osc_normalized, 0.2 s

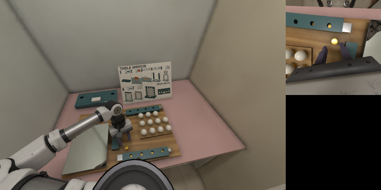R 504 31 68, -33 -10 -94, -28 96 0, 40. Base. Head -12 44. Camera 250 -17 663, 70 -14 -70, -20 -98 0

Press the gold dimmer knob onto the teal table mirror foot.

[-0.075, 0.004, -0.107, -0.001, -0.007, 0.000, 0.26, 0.000, 0.000, 0.000, 0.000, 0.000]
